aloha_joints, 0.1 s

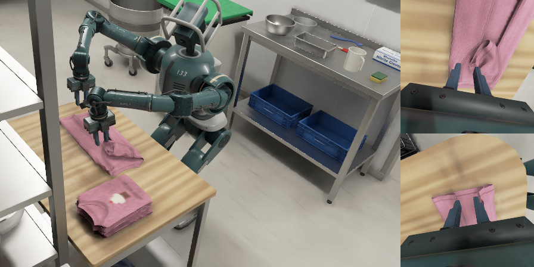R joints 122 45 -119 105 109 -79 -33, 450 -211 876, 1 1 -100, -100 7 -1, 28. L joints 108 16 -107 68 115 -89 -45, 533 84 884, -10 -1 -100, -99 6 10, 28. Torso joints 245. Base. Camera 1227 1193 1892, -61 -54 -58, -72 67 14
[1.882, 0.282, -1.874, 1.186, 2.007, -1.553, -0.785, 0.25, 2.122, 0.786, -2.079, 1.833, 1.910, -1.372, -0.582, 0.25, 0.245, 0.000, 0.000, 0.000]

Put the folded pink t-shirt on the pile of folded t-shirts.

[1.881, 0.280, -1.873, 1.183, 2.007, -1.554, -0.786, 0.25, 2.122, 0.787, -2.079, 1.834, 1.910, -1.372, -0.582, 0.25, 0.245, -0.001, -0.023, 0.001]
